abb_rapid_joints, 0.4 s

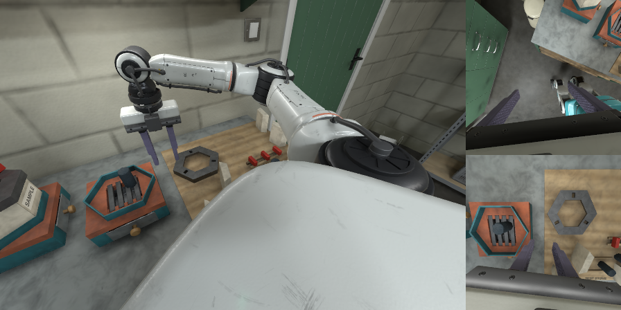R joints 88 59 -78 96 -90 100 77, 474 -330 987, 0 0 -100, -63 -77 0, 48. L joints -7 136 38 95 -40 105 -149, 348 310 1255, 0 0 -100, 0 -100 0, 128. Torso joints 370. Base. Head -62 41. Camera 110 -74 1347, 35 -66 -66, -88 -47 0
T_ROB_R: MoveAbsJ [88.3,58.7,-78.5,96.4,-89.6,99.9,77.0], vmax, fine, tool0;
T_ROB_R: g_MoveTo 47.8;
T_ROB_L: MoveAbsJ [-7.4,136.1,37.6,94.9,-40.0,104.7,-148.9], vmax, fine, tool0;
T_ROB_L: g_MoveTo 128.0;
Set_torso [370.5];
Set_base [0.0,0.0,0.0];
Set_head [-62.0,41.3];

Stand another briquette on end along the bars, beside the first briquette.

T_ROB_R: MoveAbsJ [85.2,76.7,-77.0,109.7,-88.1,98.1,71.7], vmax, fine, tool0;
T_ROB_L: MoveAbsJ [-7.4,136.1,37.6,95.0,-40.1,104.7,-148.9], vmax, fine, tool0;
